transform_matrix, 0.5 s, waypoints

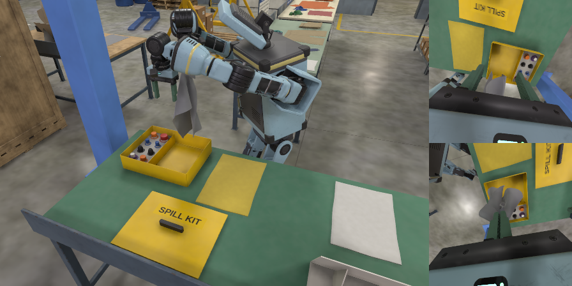R 416 20 530, -1 0 -100, 70 71 0, 2. L 552 148 483, -1 0 -100, 71 -71 -1, 70. Base. Camera 753 1164 996, -30 -75 -59, -92 38 -1
right matrix: -0.712 0.702 -0.006 0.416 0.702 0.712 0.002 0.020 0.006 -0.003 -1.000 0.530; gripper: 0.002
left matrix: 0.709 0.705 -0.006 0.552 0.705 -0.709 0.005 0.148 -0.001 -0.008 -1.000 0.483; gripper: 0.070
base: 0.000 0.000 0.000

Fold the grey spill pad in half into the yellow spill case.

right matrix: -0.711 0.703 -0.006 0.416 0.703 0.711 0.002 0.020 0.005 -0.003 -1.000 0.530; gripper: 0.001
left matrix: 0.709 0.705 -0.005 0.552 0.705 -0.709 0.005 0.148 -0.001 -0.007 -1.000 0.484
